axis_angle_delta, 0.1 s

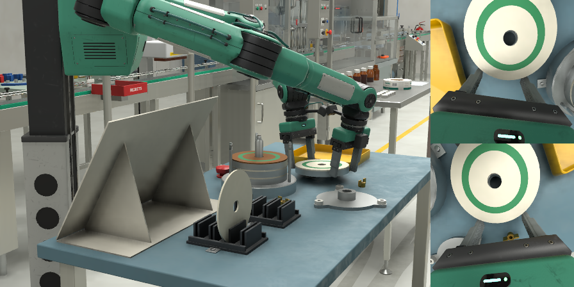R 702 -118 40, -13 13 -98, 74 68 -1, 79. L 602 -8 36, 12 -13 -99, -73 -68 0, 80. Base. Camera 342 -1879 477, 1 98 -20, 100 -1 0

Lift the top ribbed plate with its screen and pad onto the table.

right position: 0.0 1.3 -1.5; rotation: 0.56 0.28 0.78 2.2; gripper: 7.7
left position: 0.8 -0.4 -1.1; rotation: -0.52 -0.49 0.69 2.9; gripper: 7.7
base: 0.0 0.0 0.0
